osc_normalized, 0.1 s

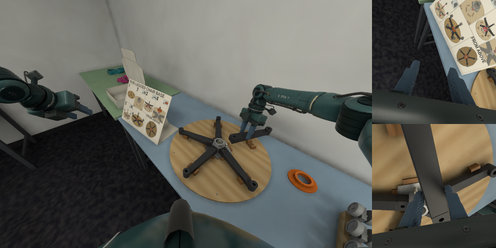R 544 -313 144, -24 17 -95, -95 -25 20, 36. L 511 378 308, 61 0 -79, 19 -97 15, 48. Base. Camera 113 -4 578, 77 -3 -64, -4 -100 0

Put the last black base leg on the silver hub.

[0.000, 0.000, 0.000, 0.000, 0.000, 0.000, 1.00, 0.000, 0.000, 0.000, 0.000, 0.000, 0.000, 0.12, 0.045, 0.051, -0.026]
